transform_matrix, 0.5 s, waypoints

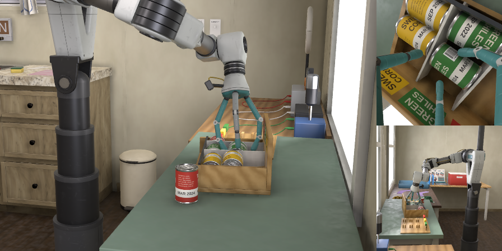R 535 -152 88, 11 -40 -91, 1 92 -40, 73, tips 0 -40 199, 38 23 200, -37 22 199. Base. Camera 615 -1497 441, -16 96 -21, 99 16 1
matrix: -0.993 0.013 0.114 0.535 -0.034 0.916 -0.400 -0.152 -0.109 -0.401 -0.909 0.088; gripper: 0.073; thumb: 0.000 -0.040 0.199; index: 0.038 0.023 0.200; middle: -0.037 0.022 0.199
base: 0.000 0.000 0.000

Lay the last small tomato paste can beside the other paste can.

matrix: -0.995 0.029 0.097 0.525 -0.012 0.917 -0.398 -0.165 -0.100 -0.397 -0.912 0.132; gripper: 0.078; thumb: 0.000 -0.046 0.200; index: 0.041 0.024 0.199; middle: -0.039 0.023 0.199
